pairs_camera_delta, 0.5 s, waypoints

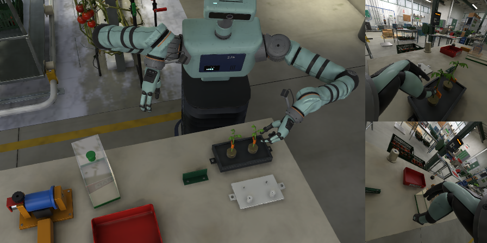R -95 -60 1131, 0 64 77, -41 70 -59, 48, tips 13 10 105, 18 70 106, 3 71 105. L 285 53 1270, -77 34 54, 10 -77 63, 13, tips 13 -20 104, 13 -56 106, 5 -36 61. Camera 1110, 0 -65 -76

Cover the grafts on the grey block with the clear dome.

R: position x=-101 y=+76 z=-10 rotation rx=-0.2 ry=+13.1 rz=+16.1 grip=-3 thumb thumb_x=-1 thumb_y=+0 thumb_z=-1 index index_x=+0 index_y=-1 index_z=+0 middle middle_x=+0 middle_y=-3 middle_z=+0 | L: position x=+95 y=-42 z=-11 grip=+2 thumb thumb_x=+0 thumb_y=+1 thumb_z=+0 index index_x=+0 index_y=-3 index_z=+0 middle middle_x=+0 middle_y=+0 middle_z=+0
